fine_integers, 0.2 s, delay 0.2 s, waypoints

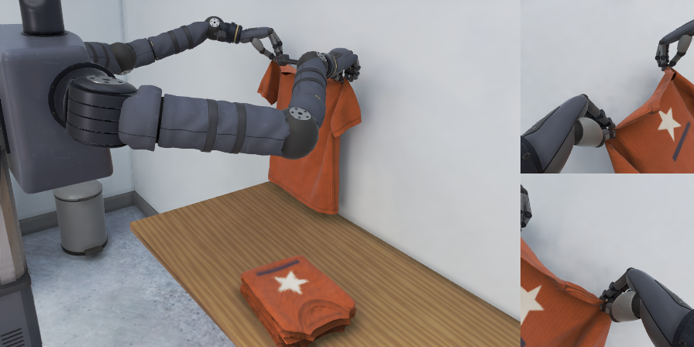R 793 -78 473, 68 22 -70, 67 22 71, 0, tips 14 40 125, 22 52 126, 4 51 126, -13 47 121, -28 49 109. L 795 207 474, 53 -41 -74, -59 45 -67, 0, tips 15 -38 126, 21 -51 126, 4 -46 125, -13 -47 121, -28 -49 109. Base. Camera -174 -947 769, 57 70 -43, 79 -60 6
79318,-7783,47277,14912,20615,8609,0,1404,3978,12460,2173,5170,12605,404,5132,12578,-1289,4715,12119,-2763,4865,10934,79469,20671,47407,-11783,23926,-9183,0,1520,-3795,12575,2124,-5067,12575,383,-4641,12480,-1284,-4690,12117,-2793,-4914,10932,0,0,0

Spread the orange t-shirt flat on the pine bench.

78919,-7481,45777,14911,20612,8614,32,1975,7351,10713,1875,3023,11563,468,4186,12074,-1288,4757,12117,-2753,4949,10925,78768,20575,45907,-11795,23907,-9167,0,1884,-7552,10689,1880,-2958,11601,457,-3886,11974,-1284,-4685,12114,-2783,-4969,10930,47,0,1
